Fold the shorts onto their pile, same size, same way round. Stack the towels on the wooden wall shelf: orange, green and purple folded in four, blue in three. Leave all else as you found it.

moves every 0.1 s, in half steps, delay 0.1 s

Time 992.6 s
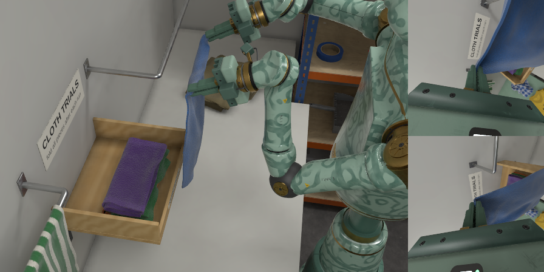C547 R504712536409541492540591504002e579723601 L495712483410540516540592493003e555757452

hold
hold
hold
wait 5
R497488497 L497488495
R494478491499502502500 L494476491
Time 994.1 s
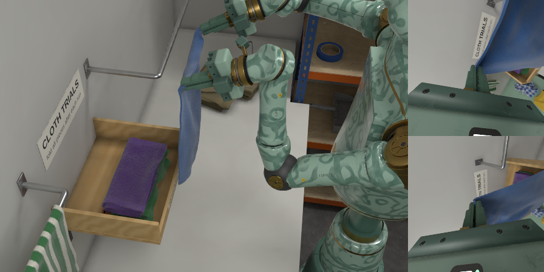C547 R500703533408539493539592502002e574717596 L490703479409539517538592493003e550751453

R459478473499502504500 L459478473
R455484474499502504500 L455486474501500504500
R451488475499502504500 L453488474
R449490477501502504500 L451490475
R450490479501502504500 L449490477500500502500
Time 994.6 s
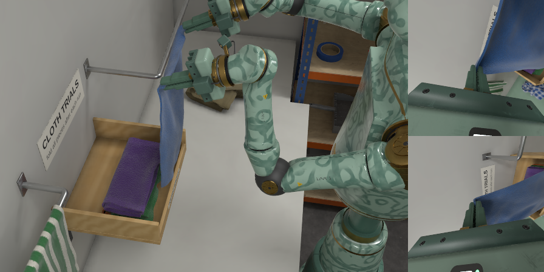C547 R487698525407537495537593501002e565714584 L477697472408537517536593493003e543744442

R451492483499502504500 L450492481
R449494485 L451494483501500504500
R448494488499502504500 L449494485
R446494490 L448496488
R447496492 L447498492
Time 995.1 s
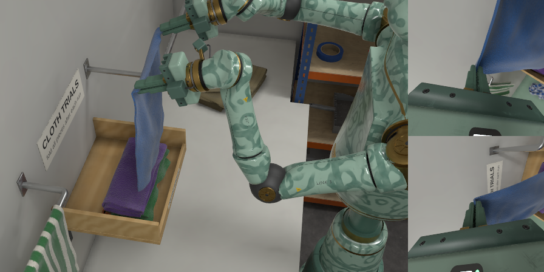C547 R474697521406535497535594501002e562713577 L465696467408535517535594494003e540740435

R446496497500502502500 L448500496
R446498499499504502500 L448500498
R447498500 L447500500
R447498502499502502500 L447500500
R445500503500502502500 L447502502
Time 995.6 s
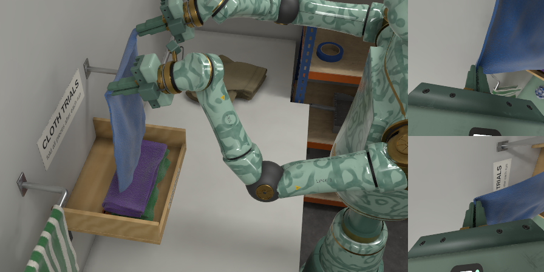C547 R460697520406535499535594500002e559709567 L450696466408535517535594494003e538733432

R445502503 L448504504
R446502505499502502500 L448504506
R449508508499502502500 L450510508
R453516511 L455518509
R467530510500502502500 L469532507
